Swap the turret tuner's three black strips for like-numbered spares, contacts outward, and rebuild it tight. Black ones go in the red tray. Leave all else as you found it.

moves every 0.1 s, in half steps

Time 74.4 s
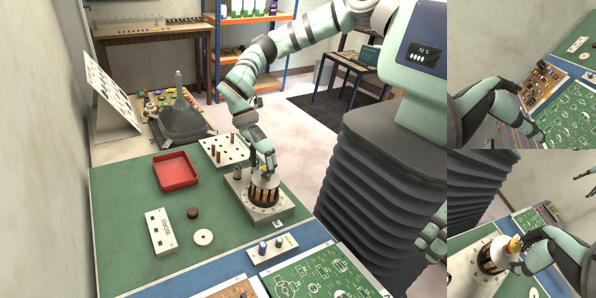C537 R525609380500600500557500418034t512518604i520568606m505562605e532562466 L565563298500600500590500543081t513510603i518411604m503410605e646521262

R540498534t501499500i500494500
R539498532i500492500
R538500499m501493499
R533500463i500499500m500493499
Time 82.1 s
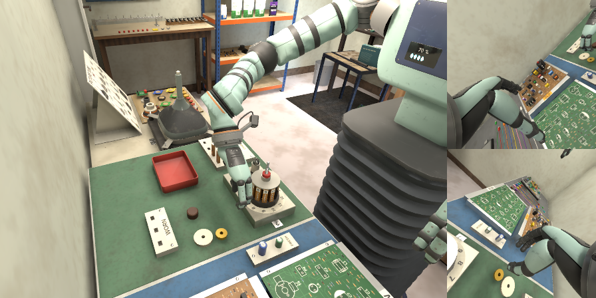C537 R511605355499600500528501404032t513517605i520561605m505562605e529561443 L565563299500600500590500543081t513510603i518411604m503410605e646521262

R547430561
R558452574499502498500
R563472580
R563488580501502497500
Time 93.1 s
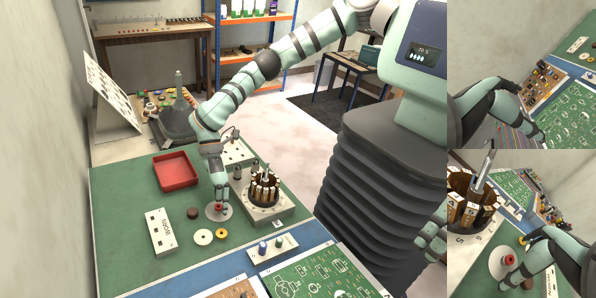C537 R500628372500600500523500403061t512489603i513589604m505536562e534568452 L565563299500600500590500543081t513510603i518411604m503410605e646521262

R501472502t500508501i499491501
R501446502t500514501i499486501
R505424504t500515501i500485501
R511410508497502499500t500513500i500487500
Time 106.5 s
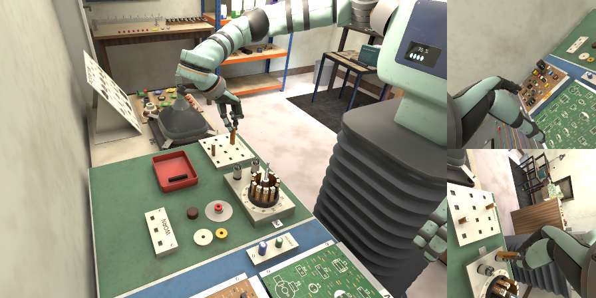C537 R508598410521593468571508570000t512529605i513547606m506537560e524543464 L565563299500600500590500543081t513510603i518411604m503410605e646521262

R577494418503426496500e474466410
R574494424501430497500e482472408
R565496433502438499500e490478411
R551500447500450500500e497486423
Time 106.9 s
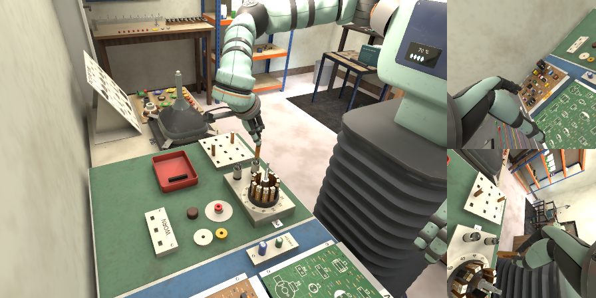C537 R526598392535593487522505597000t512529605i513547606m506537560e520536445 L565563299500600500590500543081t513510603i518411604m503410605e646521262

R539506462500464500500e500492439
R523512479499480498500t501504499i500497499m500500499e503502462
R509516495e504512487
R502512504e504514498
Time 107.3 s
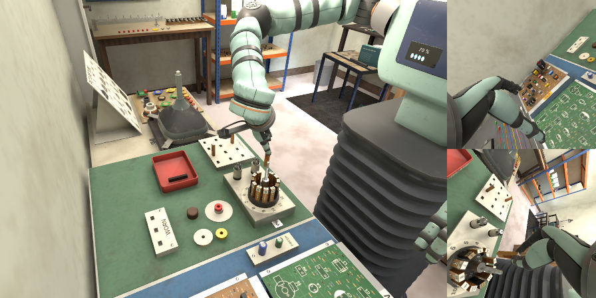C537 R530601388537592492509505599000t513529605i513547606m506537559e520536437 L565563299500600500590500543081t513510603i518411604m503410605e646521262

R500506504
R499502503
hold
hold
hold
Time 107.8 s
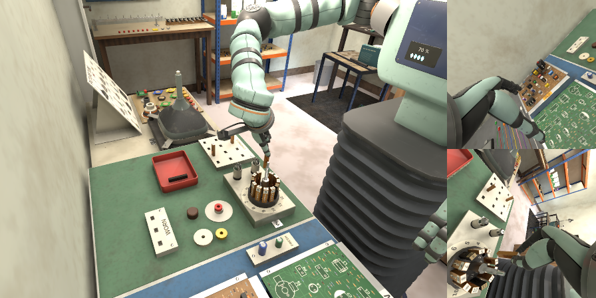C537 R529602388537592491509506599000t513530605i513547606m506537559e520537437 L565563299500600500590500543081t513510603i518411604m503410605e646521262

hold
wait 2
R502506499498504501500
R501516497498508501500
R502528499
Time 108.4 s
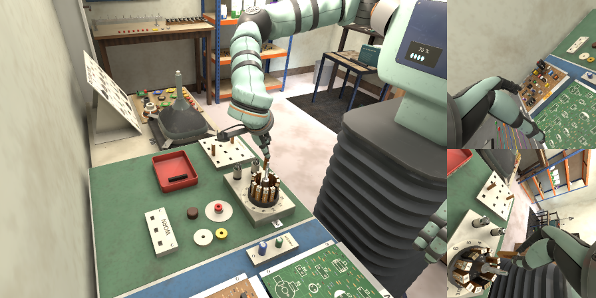C537 R529603388537592490511506599000t513530605i513547606m506537559e521539437 L565563299500600500590500543081t513510603i518411604m503410605e646521262

R503538501
R502540504
R501536502
R501526502499502503500
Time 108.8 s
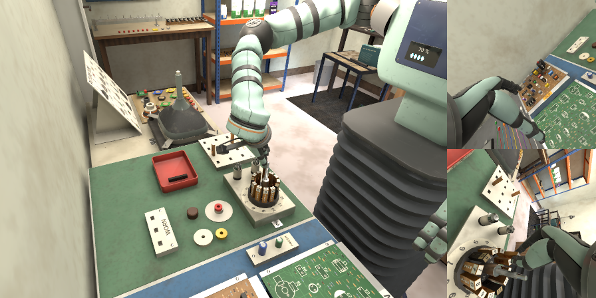C537 R529613388537592489513506599000t513530605i513547606m506537559e523546436 L565563299500600500590500543081t513510603i518411604m503410605e646521262

R501518502
R501512502500500500500
R502510504
R502508504
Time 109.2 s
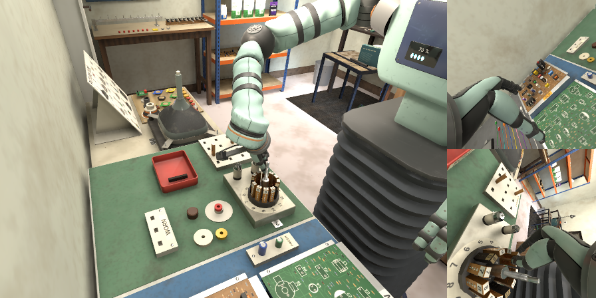C537 R529617388536593489513506599000t513530605i513547606m506537559e524549436 L565563299500600500590500543081t513510603i518411604m503410605e646521262

R501506502
hold
hold
hold
R501502502
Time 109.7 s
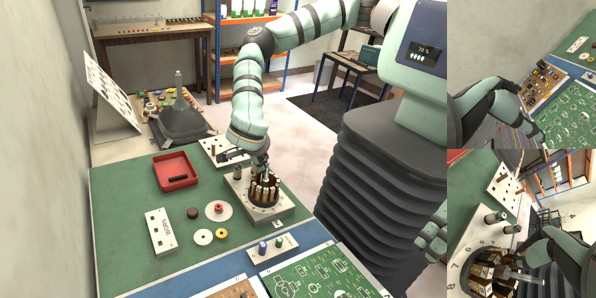C537 R529618388536593489513506599000t513530605i513547606m506537559e524550436 L565563299500600500590500543081t513510603i518411604m503410605e646521262

R501506502t501503499i501498499
R502504504t500501500i500499500
Rt500499500i500501500
R502498504t500498500
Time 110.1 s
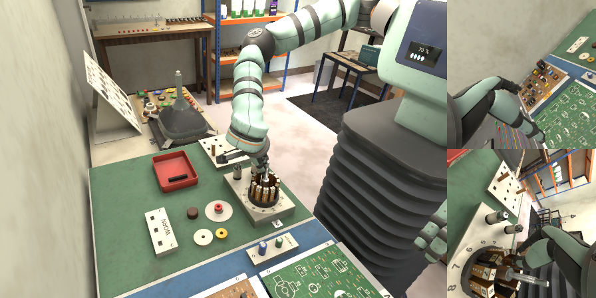C537 R529619388536593489513506599001t513529605i513548606m506537559e524551435 L565563299500600500590500543081t513510603i518411604m503410605e646521262

Rt500498500i500502500
R502492504t500497500i500503500
R501486502t500497500i499505500m500500501
R501474502t500498500i499503500m500500502
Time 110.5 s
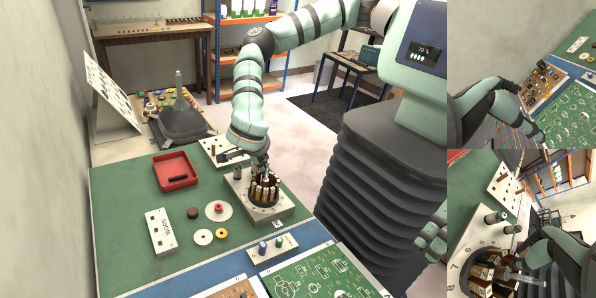C537 R530618388536593489513506599005t512526605i513551606m506537559e524550436 L565563299500600500590500543081t513510603i518411604m503410605e646521262

R501458502
R501436502
R503422501500504500500i500501500m500500501
R506422499498526505500
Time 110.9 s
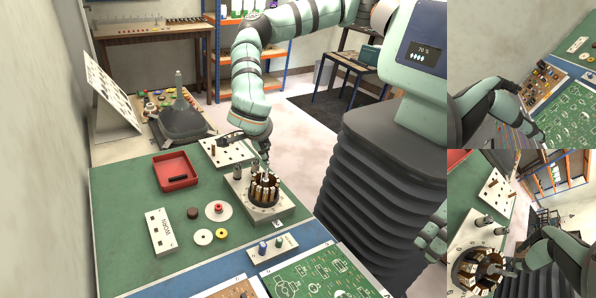C537 R530605388536593489515506599007t512525605i513553606m506537561e521540437 L565563299500600500590500543081t513510603i518411604m503410605e646521262

R508434494498552510500
R511460490498572514500m499500501
R513484486499586516500
R516496483504590516500
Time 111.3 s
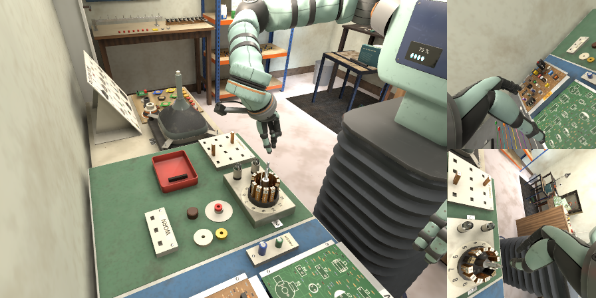C537 R531596385515595474560512579007t512525605i513553606m505537562e519534445 L565563299500600500590500543081t513510603i518411604m503410605e646521262

R516498483506592517500
R515498481508592516500
R516498478511592512500
R515498477513592512500
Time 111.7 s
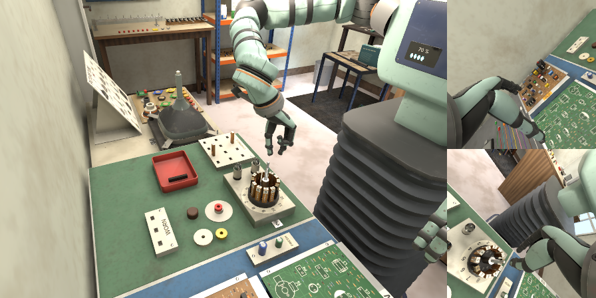C537 R533597380487597481595518524007t512525605i513553606m505537562e519534451 L565563299500600500590500543081t513510603i518411604m503410605e646521262

R513498478516592510500
R512498476516592505500
R511502478515586503500
R508522485512566501500
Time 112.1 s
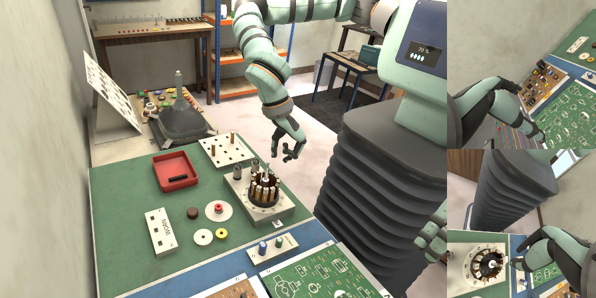C537 R535597376476597507589524461007t512525605i513553606m505537562e519530449 L565563299500600500590500543081t513510603i518411604m503410605e646521262

R506544490507544501500
R503554496504524500500
R501554502
R502544504
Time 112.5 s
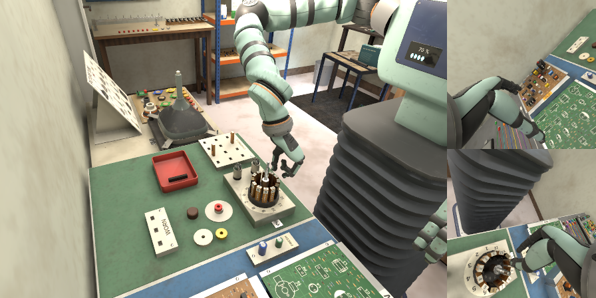C537 R536608374479597516579526444007t512525605i513553606m505537562e520536447 L565563299500600500590500543081t513510603i518411604m503410605e646521262

R501530502
R501516502
R502508504
hold
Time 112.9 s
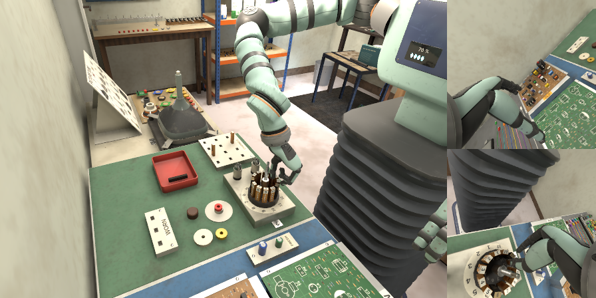C537 R536613374479597515579526444007t512525605i513553606m505537562e520540446 L565563299500600500590500543081t513510603i518411604m503410605e646521262

hold
hold
R503506501
R503516501
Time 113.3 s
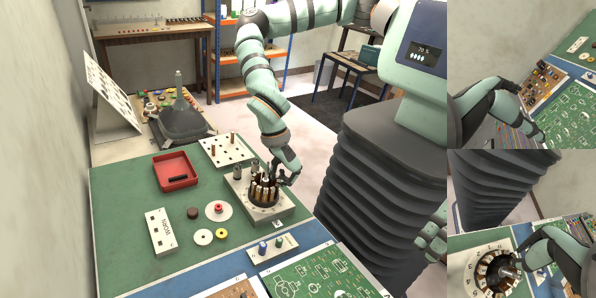C537 R536615374479597515579526444007t512525605i513553606m505537562e521541446 L565563299500600500590500543081t513510603i518411604m503410605e646521262

R501520502
R501518502t500504500i500496500
R501510502t500506500i500494500
R501504502t500506500i501493500
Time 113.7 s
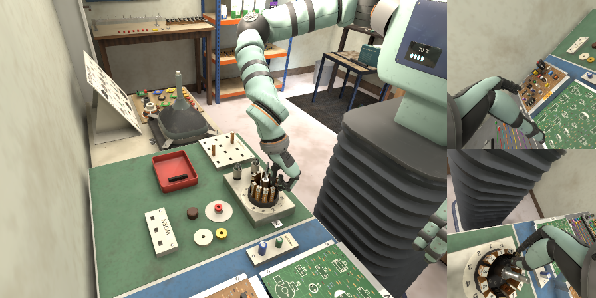C537 R536618374479597515579526444002t512529605i513549606m505537562e521543446 L565563299500600500590500543081t513510603i518411604m503410605e646521262

Rt500506500i501493500
Rt501503499i501496499
Rt501505498i501495498m501499498
Rm501500497
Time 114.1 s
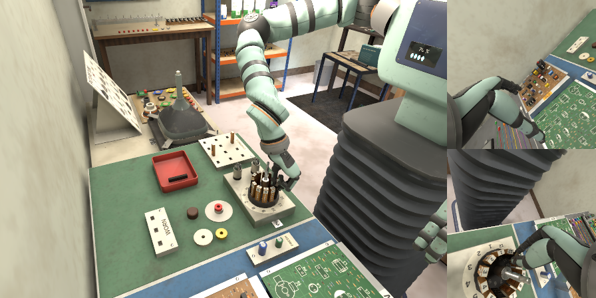C537 R536619374479597515579526444000t513530605i514547606m505537561e521544446 L565563299500600500590500543081t513510603i518411604m503410605e646521262

hold
R502498504m500500497
hold
hold
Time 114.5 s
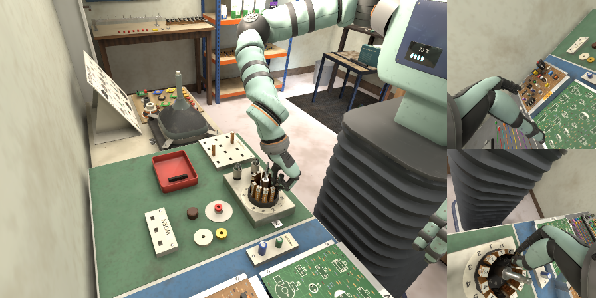C537 R536619374479597515579526444000t513530605i514547606m506537558e521544446 L565563299500600500590500543081t513510603i518411604m503410605e646521262

R501494502
R501486502
R501474502
R501460502
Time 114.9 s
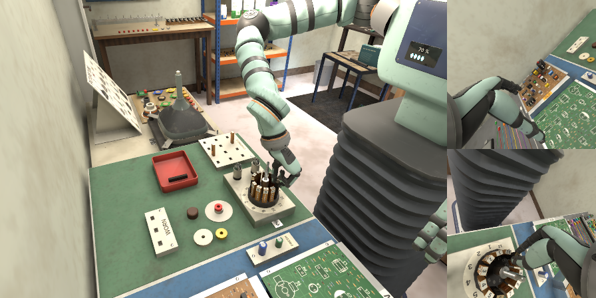C537 R536615374479597515579526444000t513530605i514547606m505537558e521542446 L565563299500600500590500543081t513510603i518411604m503410605e646521262

R501440502
R501424502
R501412502
R498406505498500501500
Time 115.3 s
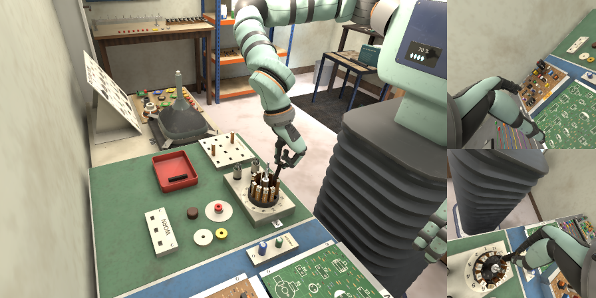C537 R536601374479597515579526444000t513530605i514547606m505537558e519532448 L565563299500600500590500543081t513510603i518411604m503410605e646521262

R472416519494504501500
R440436537488510499500
R418464551485514501500
R402488559483516502500
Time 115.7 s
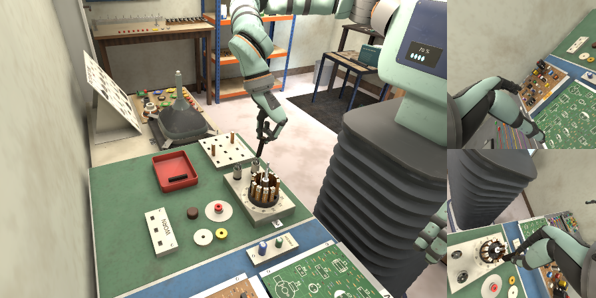C537 R522587382479597507574521436000t513530605i514547606m505537558e520525461 L565563299500600500590500543081t513510603i518411604m503410605e646521262

R397498562481516503500e519502567
R399498561482516505500
R400498560481518507500
R400498560481518507500
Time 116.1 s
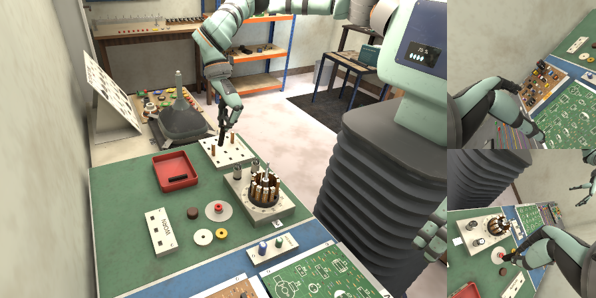C537 R499587395476597496564513424000t513530605i514547606m505537558e524526475 L565563299500600500590500543081t513510603i518411604m503410605e646521262

R400498560482518509500
R401502557482518509500
R403514556484518508500
R407530555485518510500
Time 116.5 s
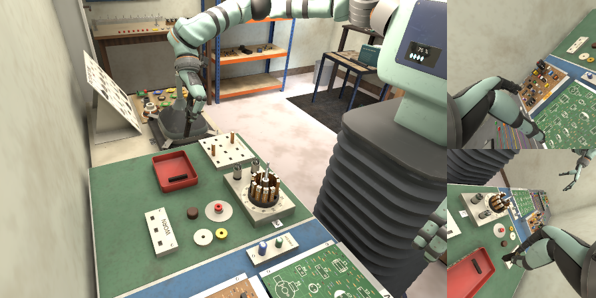C537 R479589406471595488554506416000t513530605i514547606m505537558e527531480 L565563299500600500590500543081t513510603i518411604m503410605e646521262

R416552550485518510500
R427570542487516509500
R446580530490512507500e498556465
R465582520495508507500
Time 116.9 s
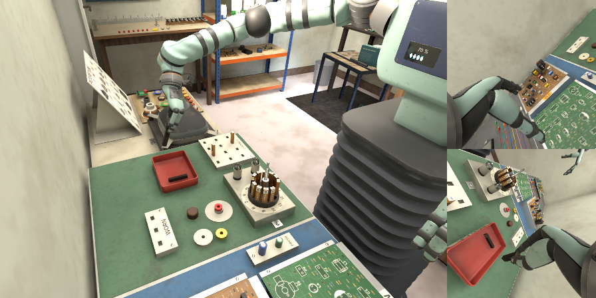C537 R461605416463591482544500410000t513530605i514547606m505537558e527542475 L565563299500600500590500543081t513510603i518411604m503410605e646521262

R482574509
R495562503501502502500
R502542499
R504524498
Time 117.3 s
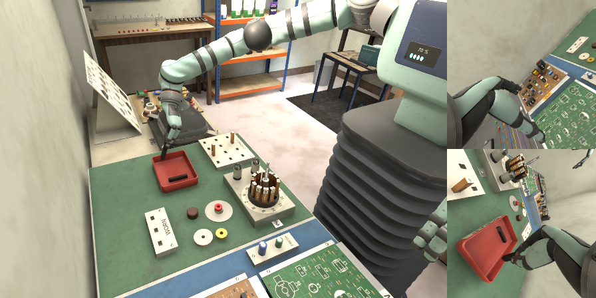C537 R459617417462591482543500410000t513530605i514547606m505537558e528551468 L565563299500600500590500543081t513510603i518411604m503410605e646521262

R504512498
R502506499
hold
hold
hold
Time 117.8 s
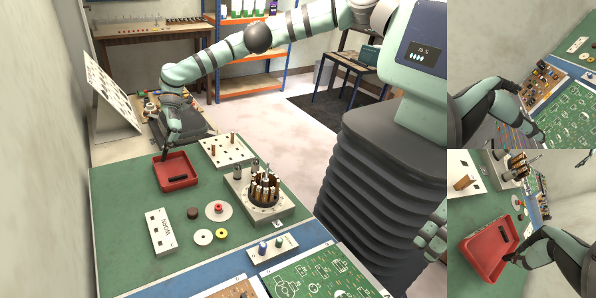C537 R459619417462591482543500410000t513530605i514547606m505537558e528552466 L565563299500600500590500543081t513510603i518411604m503410605e646521262

hold
hold
R504496500
hold
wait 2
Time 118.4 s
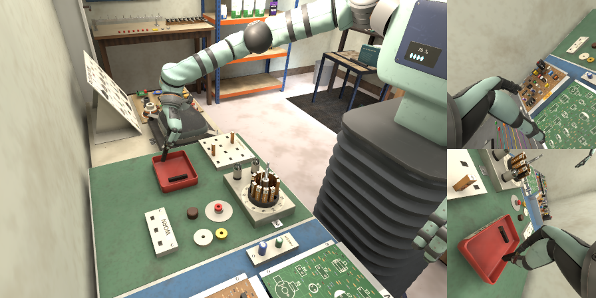C537 R459619417462591482543500410000t513530605i514547606m505537558e528552467 L565563299500600500590500543081t513510603i518411604m503410605e646521262

R503506501
R504518500
R503526501
R503530501
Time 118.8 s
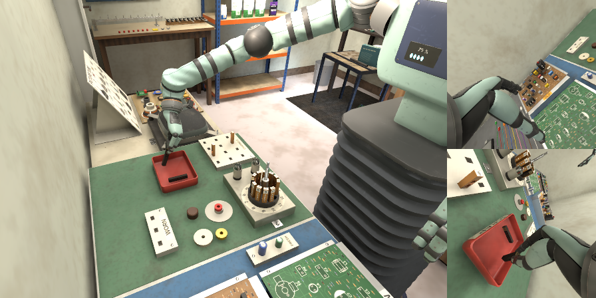C537 R460624417462591482543500410000t513530605i514547606m505537558e528554464 L565563299500600500590500543081t513510603i518411604m503410605e646521262

R505524502e506524477
R508516503e509522491
R520518508e512518514
R531522513e517516529
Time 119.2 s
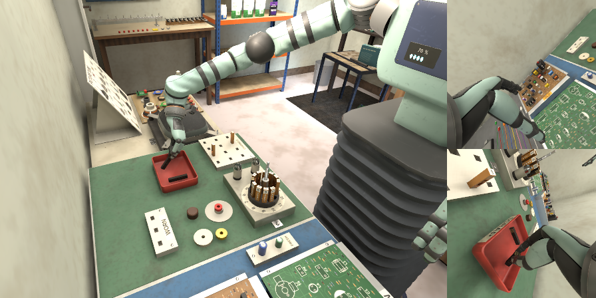C537 R462629418462591482543500410000t513530605i514547606m505537558e530559463 L565563299500600500590500543081t513510603i518411604m503410605e646521262

R530526514e516516523
R522528511e512516505
R514526506e508514494
R508518503
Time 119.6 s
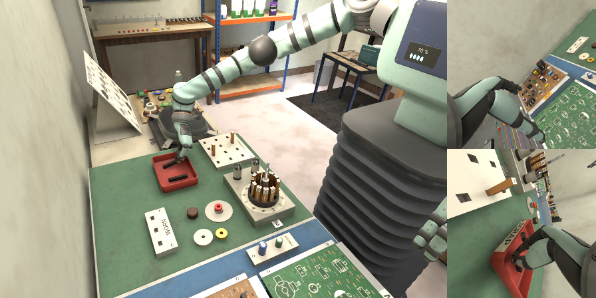C537 R466636420462591482543500409000t513530605i514547606m505537558e533562466 L565563299500600500590500543081t513510603i518411604m503410605e646521262

hold
R503500501
hold
hold
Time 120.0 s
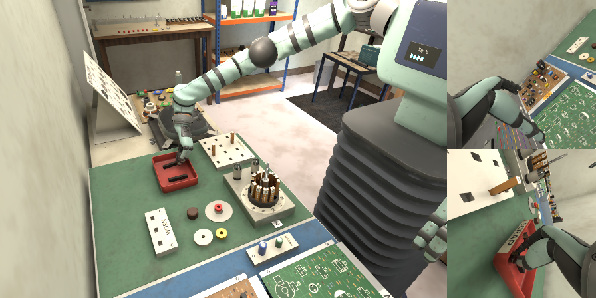C537 R466637420462591482543500410000t513530605i514547606m505537558e533563465 L565563299500600500590500543081t513510603i518411604m503410605e646521262

Rt500503499i500497499
R503498501t500501500i500499500
Rt500499500i500501500
Rt500499500i500501500
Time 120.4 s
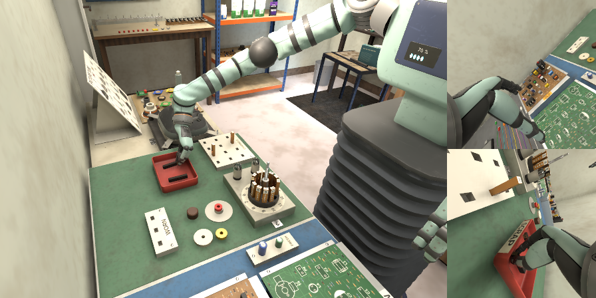C537 R466637420462591482543500410001t513529605i514548606m505537558e533563465 L565563299500600500590500543081t513510603i518411604m503410605e646521262

R503494501t500498500i500502500
R503490501t500497500i500503500
R503484501t500495500i499506500m500500501
R503476501t500497500i499504500m500500502
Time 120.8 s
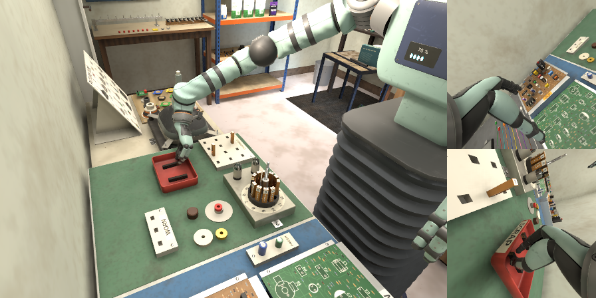C537 R466635420462591482543500410006t513525605i513552606m505537558e533562467 L565563299500600500590500543081t513510603i518411604m503410605e646521262

R503464501m500499503
R504452503498498501500
R517428511500484500500t500499500i500501500m500500502
R536410522502466499500
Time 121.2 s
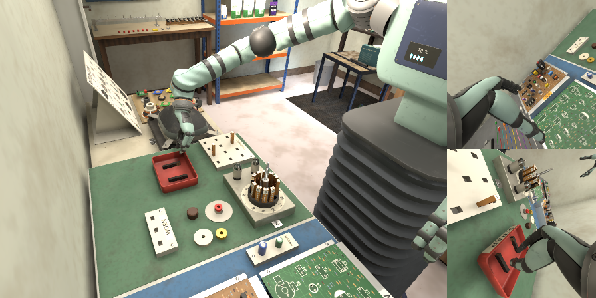C537 R469622421463591480550501413008t513525605i513554606m506536561e533557475 L565563299500600500590500543081t513510603i518411604m503410605e646521262

R558428538503442501500m500501501e500456543
R574460552504422500500e500468527
R583482556504412500500e502480517
R586494557504410500500e504486516
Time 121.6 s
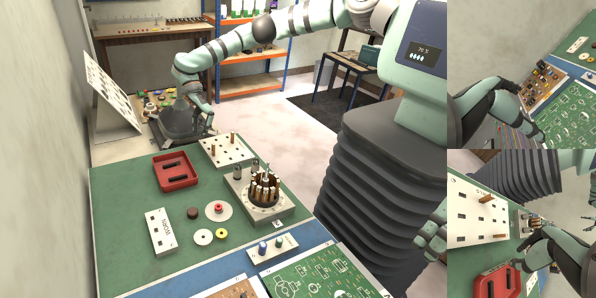C537 R485615432478591466589505454009t513524605i513554606m506537562e534550483 L565563299500600500590500543081t513510603i518411604m503410605e646521262

R586498557505408502500
R585498556504410503500
R580496551504416503500
R571500547504424503500
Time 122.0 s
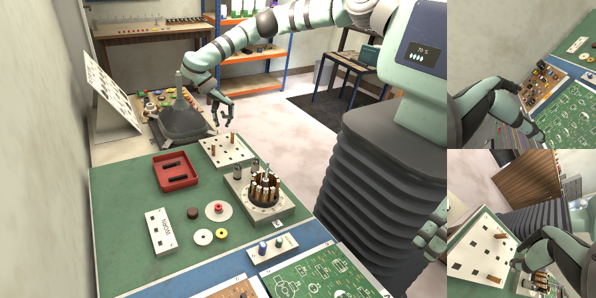C537 R503615443499592461598508516009t513524605i513554606m506537562e537546490 L565563299500600500590500543081t513510603i518411604m503410605e646521262

R557510536501440502500
R540518525500458500500
R522522513502478499500
R508520503
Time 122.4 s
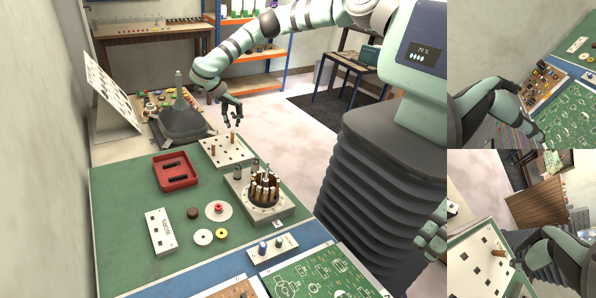C537 R510619448508592462591509541009t513524605i513554606m506537562e539547492 L565563299500600500590500543081t513510603i518411604m503410605e645521262

R503512501500498500500
R501504502
R502500499
hold
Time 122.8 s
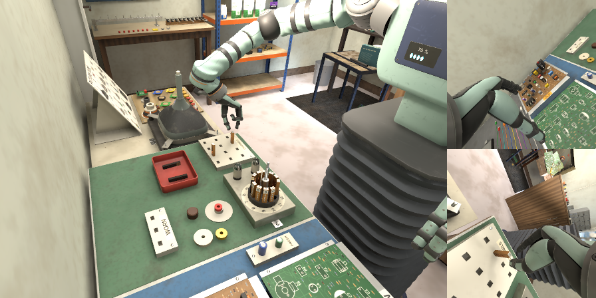C537 R510621448509592462590509542009t513524605i513554606m506537562e539548491 L565563299500600500590500543081t513510603i518411604m503410605e646521262

hold
hold
R503508501
R504520503
R503522501
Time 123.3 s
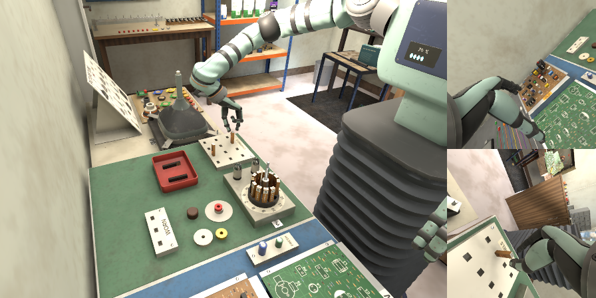C537 R510623448509592462590509542009t513524605i513554606m506537562e539550491 L565563299500600500590500543081t513510603i518411604m503410605e646521262

R503516501t500504500i500495500
R503510501t500506500i501493500
R501504502t500506500i501492500
R500500500t500506500i501492499
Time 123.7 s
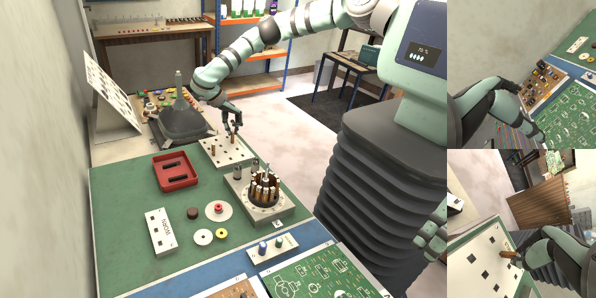C537 R510626448509592462590509542001t513529605i513549606m506537562e540552490 L565563299500600500590500543081t513510603i518411604m503410605e646521262

R502498499t500505500i501493499
Rt501503498i501495498
Rt501503498m500500499
Rm500500498
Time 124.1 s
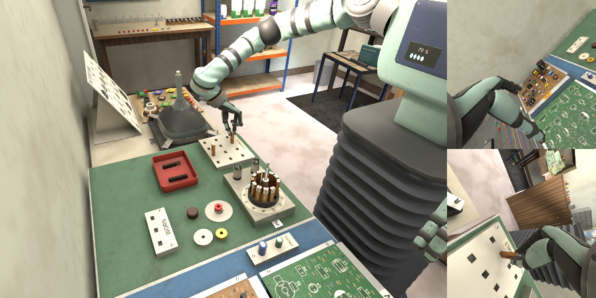C537 R510626448509592462590509542000t513528605i514545606m506537562e540552490 L565563299500600500590500543081t513510603i518411604m503410605e646521262

Ri500498499
hold
hold
R503492501
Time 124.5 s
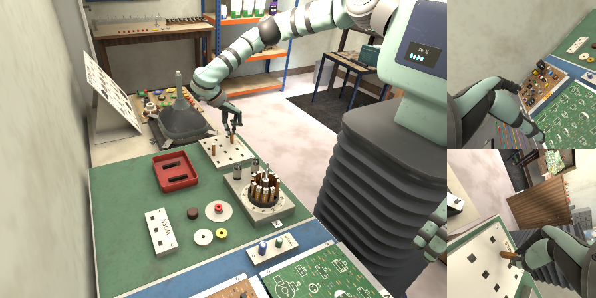C537 R510626448509592462590509542001t513527605i514544606m506537560e540552490 L565563299500600500590500543081t513510603i518411604m503410605e645521262

R503486501
R500472500
R500456500
R502434499
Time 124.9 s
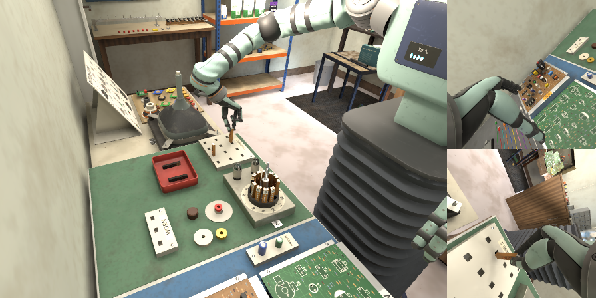C537 R510621448508592463590509542001t513527605i514544606m506537560e539548491 L565563299500600500590500543081t513510603i518411604m503410605e646521262

R504416498
R508402489500504500500
R512396476499510498500
R519402454499520498500
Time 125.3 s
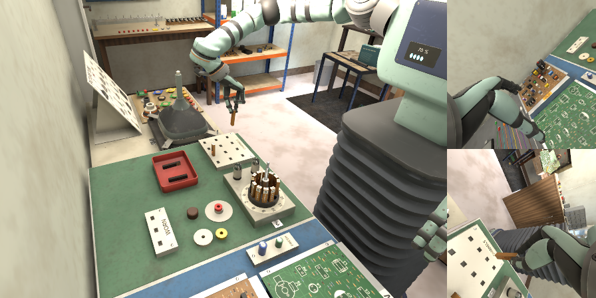C537 R511601445507592462592509539001t513527605i514544606m506537560e539536496 L565563299500600500590500543081t513510603i518411604m503410605e646521262

R527416430499528498500
R534440413501536497500
R539462401500540496500
R540480394498542496500e482508478
